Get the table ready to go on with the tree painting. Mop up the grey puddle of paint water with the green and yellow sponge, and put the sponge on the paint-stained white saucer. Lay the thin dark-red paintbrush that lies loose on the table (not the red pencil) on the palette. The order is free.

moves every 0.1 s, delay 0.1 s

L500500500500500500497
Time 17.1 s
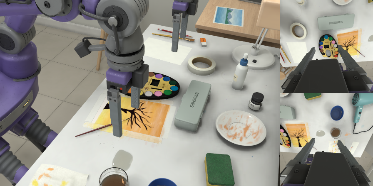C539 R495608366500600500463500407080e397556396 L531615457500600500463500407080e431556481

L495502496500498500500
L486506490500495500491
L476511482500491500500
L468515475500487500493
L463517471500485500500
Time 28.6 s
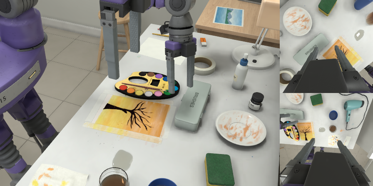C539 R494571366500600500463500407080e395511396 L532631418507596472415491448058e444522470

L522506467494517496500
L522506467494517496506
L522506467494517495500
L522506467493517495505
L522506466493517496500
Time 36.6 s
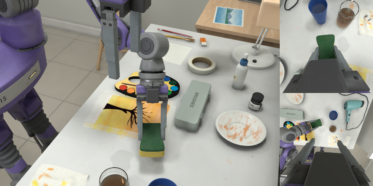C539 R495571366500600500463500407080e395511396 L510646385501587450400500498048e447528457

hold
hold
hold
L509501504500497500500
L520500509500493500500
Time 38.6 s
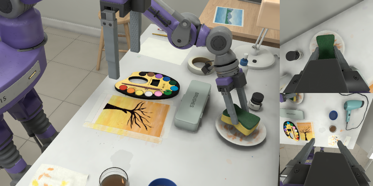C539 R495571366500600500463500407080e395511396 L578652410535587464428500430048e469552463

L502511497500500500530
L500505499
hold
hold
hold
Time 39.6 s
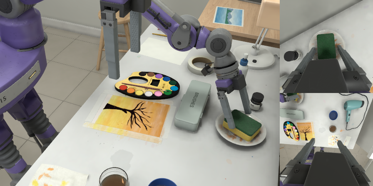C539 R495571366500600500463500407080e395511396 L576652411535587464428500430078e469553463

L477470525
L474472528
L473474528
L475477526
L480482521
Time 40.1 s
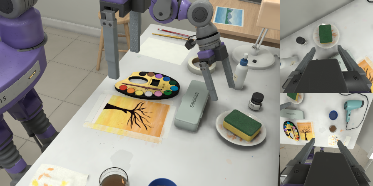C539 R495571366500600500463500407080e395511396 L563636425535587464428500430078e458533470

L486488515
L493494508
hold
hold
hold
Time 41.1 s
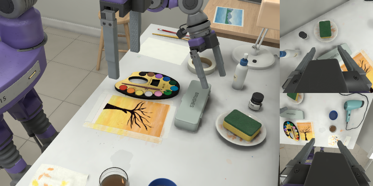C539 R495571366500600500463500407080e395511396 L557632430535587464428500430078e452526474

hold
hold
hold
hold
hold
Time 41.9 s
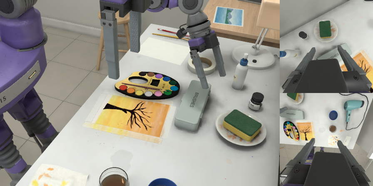C539 R495571366500600500463500407080e395511396 L557632430535587464428500430078e452526474

done
